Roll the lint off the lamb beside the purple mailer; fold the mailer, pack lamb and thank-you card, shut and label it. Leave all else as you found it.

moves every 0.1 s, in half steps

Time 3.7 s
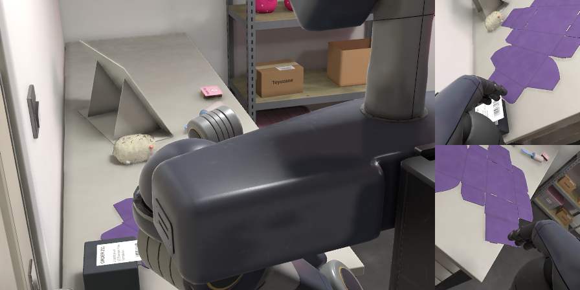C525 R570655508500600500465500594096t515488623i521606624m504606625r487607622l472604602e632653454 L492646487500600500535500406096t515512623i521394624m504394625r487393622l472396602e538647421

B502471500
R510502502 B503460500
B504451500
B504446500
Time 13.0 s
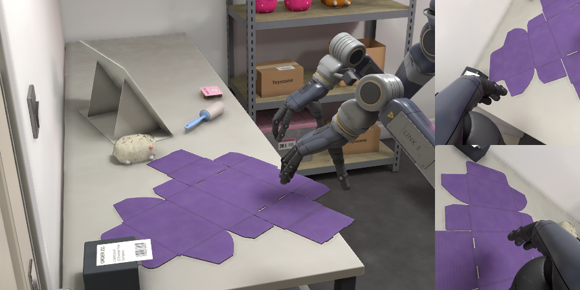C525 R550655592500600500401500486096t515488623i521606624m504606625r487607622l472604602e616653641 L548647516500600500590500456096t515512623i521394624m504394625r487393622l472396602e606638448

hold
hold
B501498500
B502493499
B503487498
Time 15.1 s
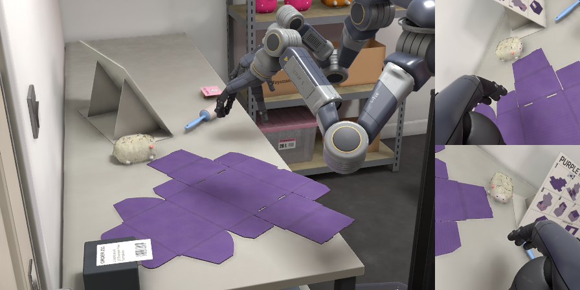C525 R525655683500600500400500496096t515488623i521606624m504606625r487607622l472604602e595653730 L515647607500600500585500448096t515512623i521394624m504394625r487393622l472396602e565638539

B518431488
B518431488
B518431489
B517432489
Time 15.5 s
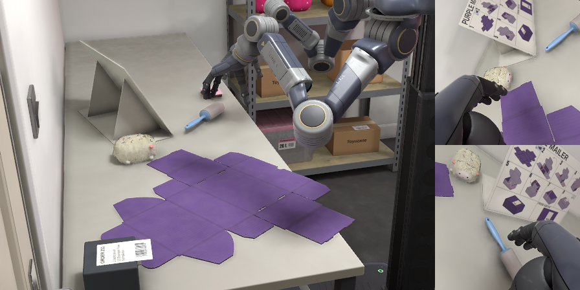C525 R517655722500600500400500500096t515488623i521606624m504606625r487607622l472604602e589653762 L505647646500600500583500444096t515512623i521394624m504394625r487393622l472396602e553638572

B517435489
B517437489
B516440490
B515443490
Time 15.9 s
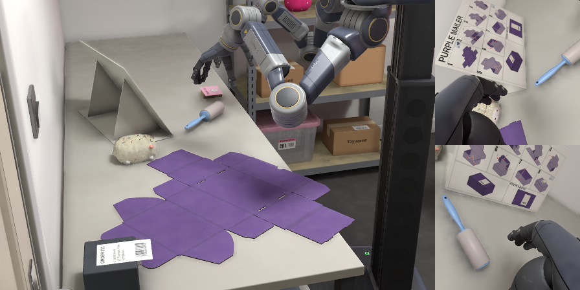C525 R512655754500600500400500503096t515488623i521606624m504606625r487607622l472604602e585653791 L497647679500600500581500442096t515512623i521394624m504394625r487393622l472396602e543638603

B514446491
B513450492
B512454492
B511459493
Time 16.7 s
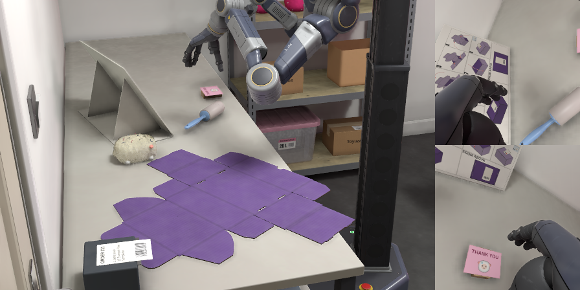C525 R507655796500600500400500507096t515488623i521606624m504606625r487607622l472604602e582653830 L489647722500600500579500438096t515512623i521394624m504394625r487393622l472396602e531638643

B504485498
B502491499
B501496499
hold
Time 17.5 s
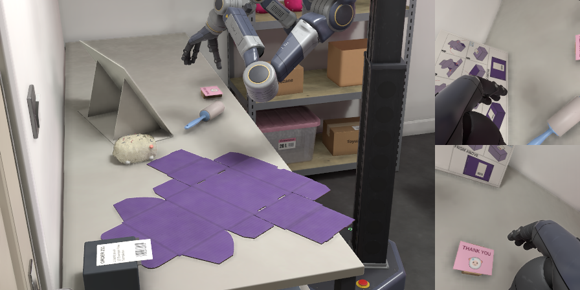C525 R506655801500600500400500508096t515488623i521606624m504606625r487607622l472604602e582653834 L488647726500600500578500438096t515512623i521394624m504394625r487393622l472396602e529638648

hold
hold
hold
R502504498 L502504498
R502516500e498518500 L502516500e500518500
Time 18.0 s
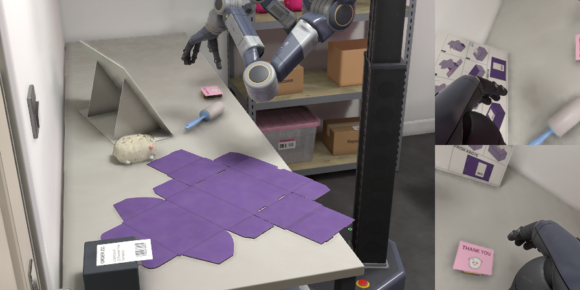C525 R506655801500600500400500508096t515488623i521606624m504606625r487607622l472604602e582653834 L488647727500600500578500438096t515512623i521394624m504394625r487393622l472396602e530639648

R502532500e498534502 L502534500e498534500
R502546500e500544500 L502546500e500544500
R502550500e504546496 L502548498e504548500
R502546498e504546496 L502546498e504546502
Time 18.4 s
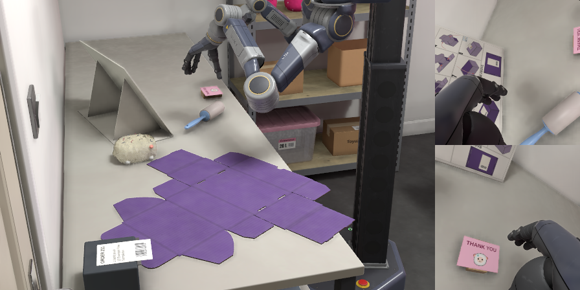C525 R506665801500600500400500508096t515488623i521606624m504606625r487607622l472604602e583663834 L488657727500600500578500438096t515512623i521394624m504394625r487393622l472396602e530648648

R502536498e498538500 L502536500e500538500
R502522500e489528509 L502522500e492528501
hold
hold
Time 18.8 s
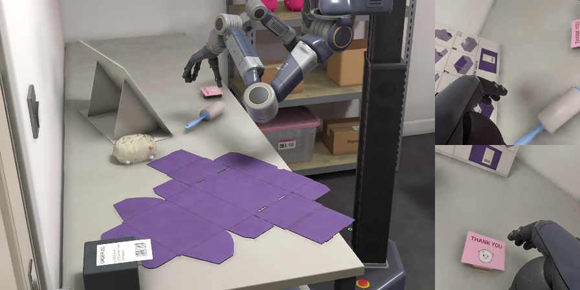C525 R506671801500600500400500508096t515488623i521606624m504606625r487607622l472604602e581669835 L487662727500600500578500438096t515512623i521394624m504394625r487393622l472396602e529654648

hold
hold
hold
hold
Li501500500r500507501l500501500
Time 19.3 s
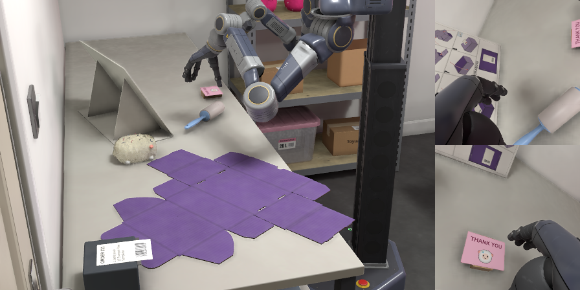C525 R506671801500600500400500508096t515488623i521606624m504606625r487607622l472604602e581668834 L487662727500600500578500438096t515512623i521394624m504394625r487393622l472396602e529654648

Li502500500m501500500r500533498l502518507
Lm502500500r502562474l505549500
Li502500500r502556453l507563475
Lr503533451l505546453
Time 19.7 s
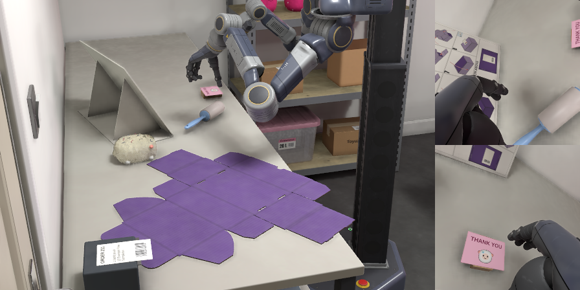C525 R506671801500600500400500508096t515488623i521606624m504606625r487607622l472604602e581668834 L488662727500600500578500438096t515512623i523394624m506394625r488453599l476443603e529654648

Lr502508471l503518460
Ll500501479
Ll501500496
L496510494t500493501i500510501m500508500r500499496l501499496
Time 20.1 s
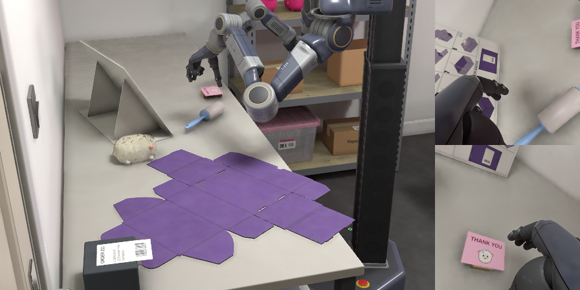C525 R506671801500600500400500508096t515488623i521606624m504606625r487607622l472604602e581668834 L487662727500600500578500438096t515512623i524395624m506394625r490461570l478462562e529654648

L479536484t500488501i500515501m500512500
L464556477t500488501i500514500m500512500l500499498
L460560475t500487500i500511500m500512500
L470548478t500487500i500512500m500512500r500500499
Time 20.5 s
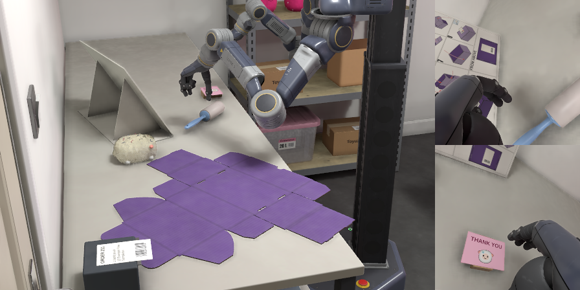C525 R506671801500600500400500508096t515488623i521606624m504606625r487607622l472604602e581668834 L480674722500600500578500438071t515497624i524412625m506409625r490460567l479461560e535659647

L487524489t500487500i500512500m500512500
Lt500489500i500505500m500512500
Lt500496500i500504500m500505500
Lt500497500m500504500
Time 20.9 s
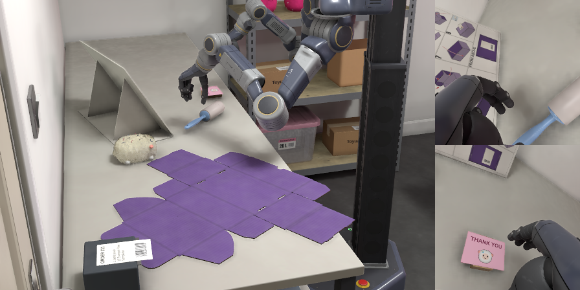C525 R506671801500600500400500508096t515488623i521606624m504606625r487607622l472604602e581668834 L479676721500600500578500438049t515485624i524421625m506421625r490460566l479461560e536660647

hold
Lt501486498i499507499m500508498r500500498l500500498
L502520500t500495500i500503500m500503500r500500499l500500499
L502554500t501485497i499507499m500507498r500500498l500500498e526522500
L502572500t499506501i500496501m500497501r500500501l500500501e534530501
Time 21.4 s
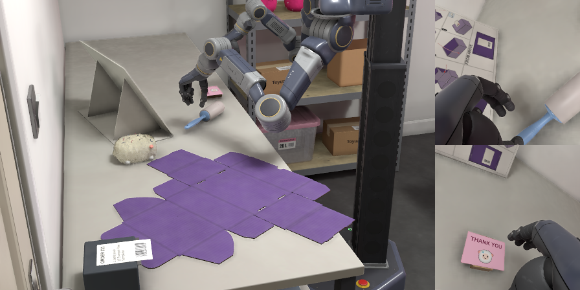C525 R506671801500600500400500508096t515488623i521606624m504606625r487607622l472604602e582668834 L479681721500600500578500438035t516477624i523427625m506427625r490460565l479461558e539663647

L502568500e532530503
L502558500e526524504
L502550500
L502534500
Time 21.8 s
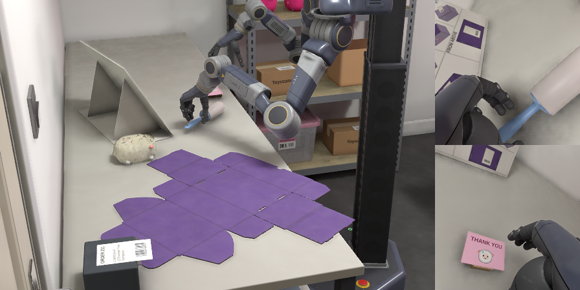C525 R506671801500600500400500508096t515488623i521606624m504606625r487607622l472604602e581668834 L479695722500600500578500438044t515482624i523423626m506424625r490460566l479461559e545668647

hold
hold
hold
hold
Lt500494500i500506500m500505500
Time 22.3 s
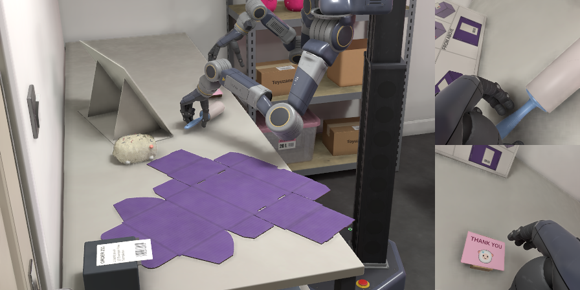C525 R506671801500600500400500508096t515488623i521606624m504606625r487607622l472604602e582668834 L479697722500600500578500438044t515483624i523423626m506424625r490460566l479461559e546669648

hold
Lt500494500i500507500m500505500
Lt500495500i500507500m500505500
Lt500496500i500507500m500505500
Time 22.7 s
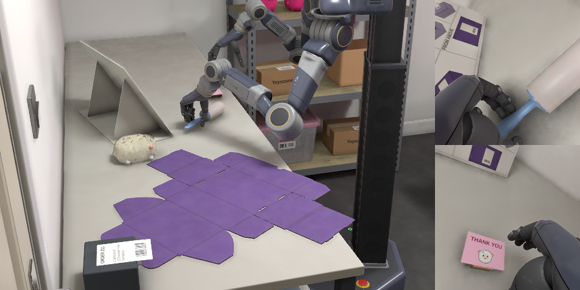C525 R506671801500600500400500508096t515488623i521606624m504606625r487607622l472604602e582668834 L479697722500600500578500438029t515476625i523432626m506431625r490460566l479461559e546669648

Lt500496500i500507499m500505500
Lt500495500i500507499m501505500
Lt500495500i500506500m501505500
Lt500495500m500505500
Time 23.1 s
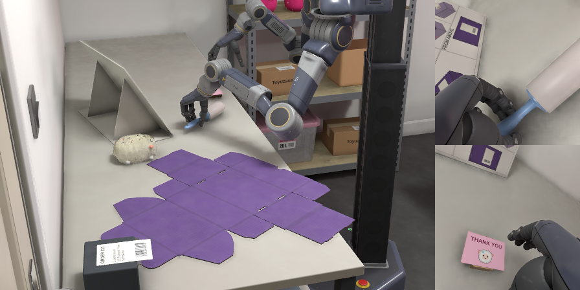C525 R506671801500600500400500508096t515488623i521606624m504606625r487607622l472604602e582668834 L479697722500600500578500438017t515470625i523440626m507437625r490460566l479461559e546669648

Lt500495500i500505500m500505500
Lt500495500i500506500m500505500
Lt500495500i500506500m500505500
Lt500500499i500501500m500505500
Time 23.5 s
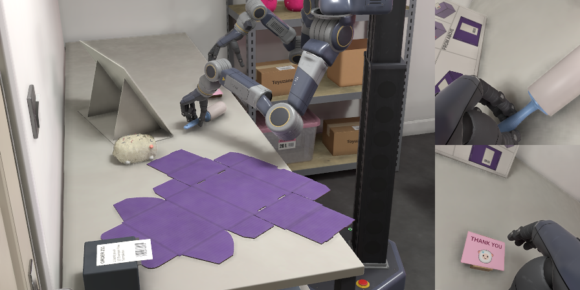C525 R506671801500600500400500508096t515488623i521606624m504606625r487607622l472604602e582668834 L479697722500600500578500438010t514468625i524444627m507442626r490460566l479461559e546669648

Lt501496499i500504499m500501499
Lt503478492i498511495m499509495r500500498l500500499
Lt505462483i496519492m499515491r500500497l501500497
Lt507456474i494523488m498520488
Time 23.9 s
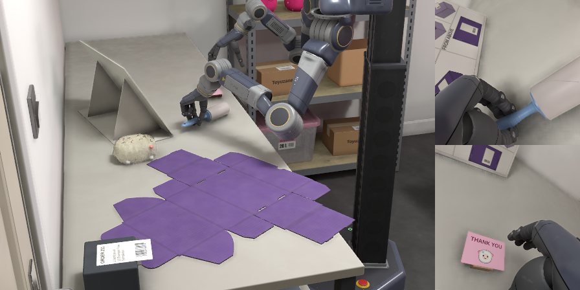C525 R506671801500600500400500508096t515488623i521606624m504606625r487607622l472604602e581668834 L479697722500600500578500438001t514462623i524446625m507445624r490460564l479461558e546669648

Lt507461477r500500497
Lt508466480i493522488m497518489r500500497l500500498
Lt510469482l500500498
Lt511468481m498517490r500500497l500500498
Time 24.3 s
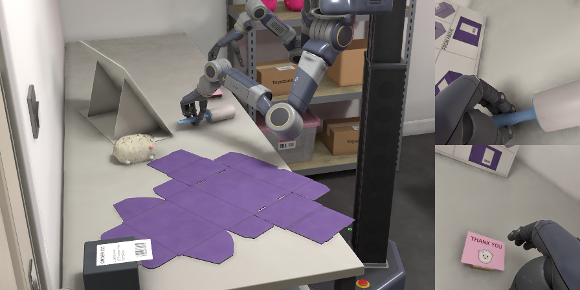C525 R506671801500600500400500508096t515488623i521606624m504606625r487607622l472604602e582668834 L479697722500600500578500438000t511457621i523449624m506447623r490460561l479461555e546669648

Lr500500497l501499498
hold
Lr500499498l500499498
hold
hold
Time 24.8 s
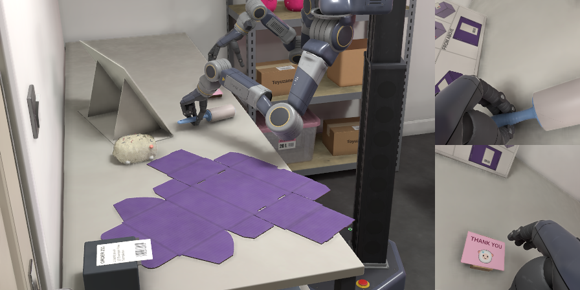C525 R506671801500600500400500508096t515488623i521606624m504606625r487607622l472604602e582668834 L479697722500600500578500438000t512457621i523449624m506447623r491459558l479459552e546669648

L502476500m499517490r499499499l500499499
L502450498
L502434498
L503428492500498500500t511467481i494522489r500499499l500500499
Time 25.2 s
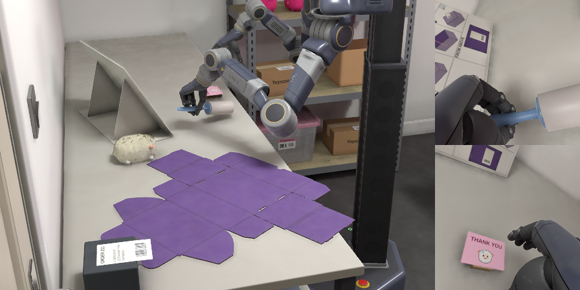C525 R506671801500600500400500508096t515488623i521606624m504606625r487607622l472604602e582668834 L479686721500600500578500438000t513457621i523449624m505449622r490458557l478458552e542666647

L506432475500490502500
L510442455500482502500e498482476
L513458433498476502500i493523487r500499499
L515472417498470504500
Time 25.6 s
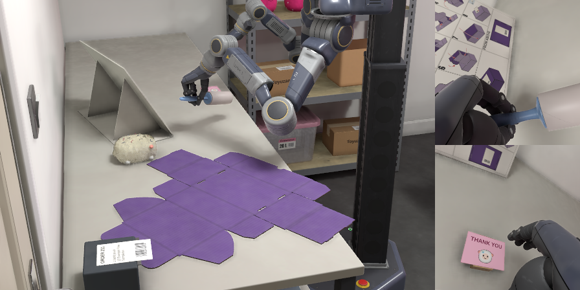C525 R506671801500600500400500508096t515488623i521606624m504606625r487607622l472604602e582668834 L480675712498600499585501448000t513457621i524449624m505450622r490458556l478459551e542663642

L517480410498466506500
L517484410498466506500
L515484409498466504500t511466480m499515490e546508476
L515482409498464504500e542504477
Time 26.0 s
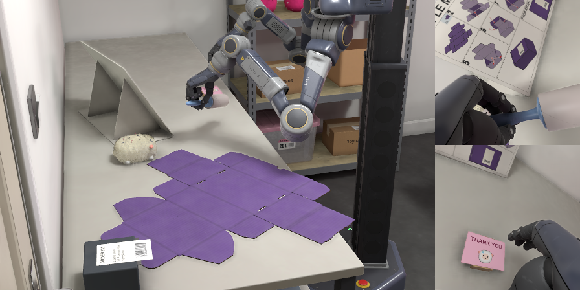C525 R506670801500600500400500508096t515488623i521606624m504606625r487607622l472604602e582668834 L483671692494600497596505472000t513457621i524450624m505450622r490457556l478459551e554666637

L515482411496464504500e539508483
L513484411496466504500e535506487
L501486418498466504500e525502488
L488488427498466506500e509494491
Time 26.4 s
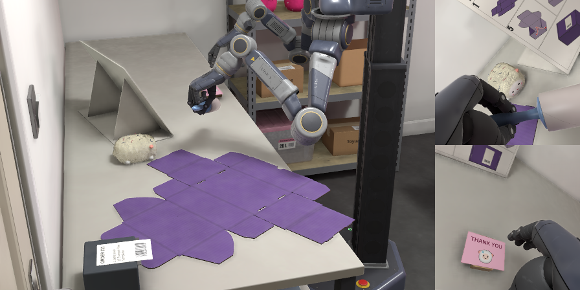C525 R506671801500600500400500508096t515488623i521606624m504606625r487607622l472604602e582668834 L485668670491599494600509502000t514457622i524450624m506450622r490457556l478459551e562667634

L467490438496464506500
L448492448496464506500
L436496455498466504500
L432496457498466506500
